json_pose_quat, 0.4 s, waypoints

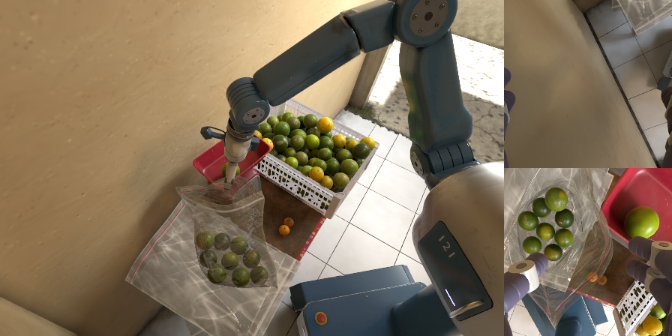R 545 -341 341, 14 -9 -99, -28 -96 5, 70, tips 0 -45 146, 12 43 147, -12 42 147. L 570 212 533, 34 -24 -91, -93 -25 -28, 126, tips 0 75 145, 12 -74 147, -12 -74 147. Camera 604 135 960, -14 -60 -79, -98 18 4
{"right": {"position": [0.545, -0.341, 0.341], "rotation": [0.036, 0.987, -0.140, 0.076], "gripper": 0.070, "thumb": [0.000, -0.045, 0.146], "index": [0.012, 0.043, 0.147], "middle": [-0.012, 0.042, 0.147]}, "left": {"position": [0.570, 0.212, 0.533], "rotation": [0.013, -0.764, 0.610, -0.210], "gripper": 0.126, "thumb": [0.000, 0.075, 0.145], "index": [0.012, -0.074, 0.147], "middle": [-0.012, -0.074, 0.147]}}

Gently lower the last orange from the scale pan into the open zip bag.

{"right": {"position": [0.524, -0.391, 0.328], "rotation": [0.070, 0.990, 0.079, 0.092], "middle": [-0.012, 0.043, 0.147]}, "left": {"rotation": [0.014, -0.764, 0.610, -0.211]}}
